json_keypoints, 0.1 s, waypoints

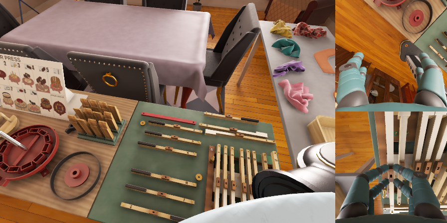R 65 -460 94, 0 0 -100, 61 79 0, 7, tips 18 -12 130, 19 11 131, -19 12 131, -19 -11 131. L 338 407 372, 0 0 -100, 0 -100 0, 112, tips 19 66 131, 19 -66 131, -19 -66 131, -19 66 131. Base. Camera 119 -31 730, 56 -25 -79, -41 -91 0
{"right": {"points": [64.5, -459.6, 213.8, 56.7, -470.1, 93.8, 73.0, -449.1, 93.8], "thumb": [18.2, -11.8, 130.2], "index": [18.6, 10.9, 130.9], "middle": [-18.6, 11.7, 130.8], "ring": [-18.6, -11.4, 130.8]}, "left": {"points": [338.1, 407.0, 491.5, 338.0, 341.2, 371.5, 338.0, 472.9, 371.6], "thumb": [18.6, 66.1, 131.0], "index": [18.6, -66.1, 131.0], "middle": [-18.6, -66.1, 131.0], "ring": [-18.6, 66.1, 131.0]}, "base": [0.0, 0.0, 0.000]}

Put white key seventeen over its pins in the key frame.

{"right": {"points": [64.6, -459.8, 211.3, 59.0, -467.7, 91.3, 71.2, -451.9, 91.3], "thumb": [18.1, -6.8, 128.3], "index": [18.6, 0.7, 126.6], "middle": [-18.6, 2.7, 126.4], "ring": [-18.6, -1.5, 126.6]}, "left": {"points": [338.4, 407.1, 491.4, 338.3, 341.3, 371.3, 338.2, 473.0, 371.5]}, "base": [-0.2, 0.4, 0.000]}
